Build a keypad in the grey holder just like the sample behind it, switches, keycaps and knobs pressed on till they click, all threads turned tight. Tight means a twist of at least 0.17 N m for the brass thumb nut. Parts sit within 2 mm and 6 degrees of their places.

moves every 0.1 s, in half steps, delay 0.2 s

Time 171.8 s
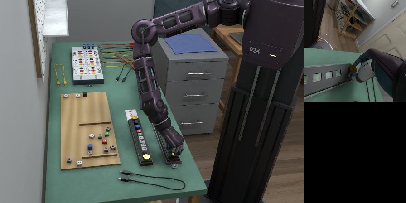C534 R536717490500600500580500440009t512525604i514555605m506536557r492533552l482533546e502621538

R501498496500620500500t503514496m500501498r500500498l500501498
R500500500502618501500i501491497e512538521
R501498503499594502500
R501498503499548502500m500501499r500501499l500501499
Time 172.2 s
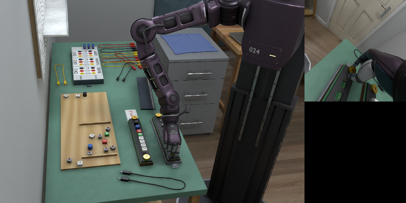C534 R536717490501600500509500400010t513522604i514553605m506537554r492533550l482534544e501618536

hold
R503500499t503514496i501488496r500501499
hold
R503498499500498500500t502510497i500491497r500501499
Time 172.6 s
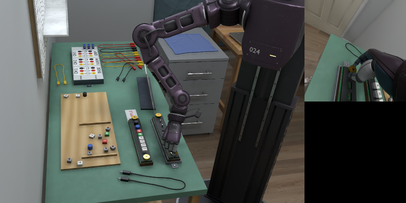C534 R536717490500600500477500403010t513524604i514554605m506538553r492534548l482535543e503624539

R503498499500488500500t500504499i500497499r499500500
R501500498500478500500t500499500i501501500r500500501
R501500498500468500500t500497500i501503500
R503498499502458501500t500496500i501505500
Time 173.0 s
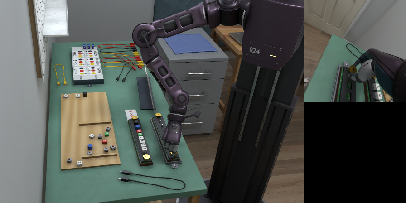C534 R536717490500600500482500402011t513523604i513555605m506538553r492534548l482535543e503623539

R503498499500430500500
R503500499500400500500i500502500
R500500500500386500500t500498500m500499502r500499501l500500501
R499500502502380501500i499500500m500499503r500500502e503508503
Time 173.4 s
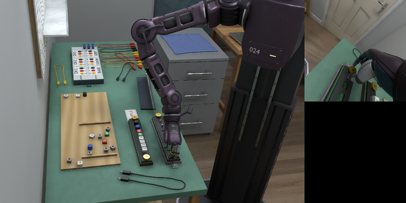C534 R536717490500600499521499402017t513519604i514560605m506538553r492534549l482535543e502620539

R499500504502382501500i499501500m500499505r500499502
R502498501500380500500m500500505l501498503e509522459
R503498499500380500500i499502500m500500505r500500502l500499503
R503498497502380501500m500500504r500500502l500499502
